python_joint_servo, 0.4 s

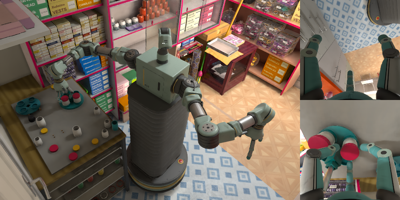R joints 68 79 -70 94 119 -106 90, 415 -530 100, 0 0 -100, 75 -67 0, 60, tips 0 -38 146, 33 19 146, -33 18 147. L joints 102 41 71 115 36 119 71, 49 607 244, 0 0 -100, 0 -100 0, 142, tips 0 82 147, 71 -41 147, -71 -41 147. Torso joints 355. Base. Camera 949 682 1270, -55 -45 -70, -66 76 3
right.servo_j([1.178, 1.376, -1.230, 1.637, 2.077, -1.848, 1.564])
right.gripper.move(0.060)
right.move_thumb(0.000, -0.038, 0.146)
right.move_index(0.033, 0.019, 0.146)
right.move_middle(-0.033, 0.018, 0.147)
left.servo_j([1.777, 0.713, 1.231, 2.003, 0.634, 2.084, 1.248])
left.gripper.move(0.142)
left.move_thumb(0.000, 0.082, 0.147)
left.move_index(0.071, -0.041, 0.147)
left.move_middle(-0.071, -0.041, 0.147)
torso.move(0.355)
base.move(0.000, 0.000, 0.000)

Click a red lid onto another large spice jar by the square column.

right.servo_j([1.278, 1.381, -1.208, 1.645, 2.191, -2.017, 1.652])
right.gripper.move(0.061)
right.move_index(0.033, 0.019, 0.147)
right.move_middle(-0.034, 0.019, 0.147)
